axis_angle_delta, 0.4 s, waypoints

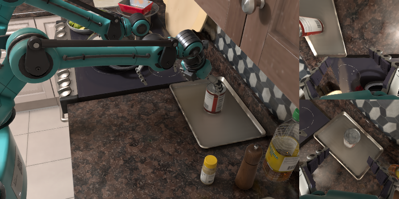R 800 42 173, 42 27 -87, 55 -84 0, 116. L 686 207 114, 33 0 -94, -94 -1 -33, 116. Camera 395 -735 828, 19 74 -65, 97 -25 0

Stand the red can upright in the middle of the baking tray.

right position: 0.0 -0.1 0.1; rotation: -0.26 0.95 0.19 0.1
left position: -0.2 -0.1 0.2; rotation: 0.39 0.91 0.14 0.2
